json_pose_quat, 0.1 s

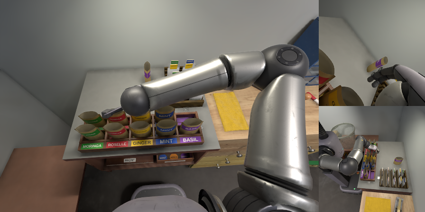R 420 47 147, 6 -1 -100, 100 2 6, 51, tips 13 7 105, 20 71 106, 5 71 105, -8 34 55. Base. Head -4 57. Camera 121 -6 589, 54 -4 -84, -7 -100 0
{"arm": {"position": [0.420, 0.047, 0.147], "rotation": [0.024, 0.699, 0.715, 0.016], "gripper": 0.051, "thumb": [0.013, 0.007, 0.105], "index": [0.020, 0.071, 0.106], "middle": [0.005, 0.071, 0.105], "ring": [-0.008, 0.034, 0.055]}, "base": [0.000, 0.000, 0.000], "head": [-0.070, 0.994]}

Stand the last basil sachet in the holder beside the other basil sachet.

{"arm": {"position": [0.460, 0.042, 0.191], "rotation": [0.044, 0.612, 0.789, -0.001]}}
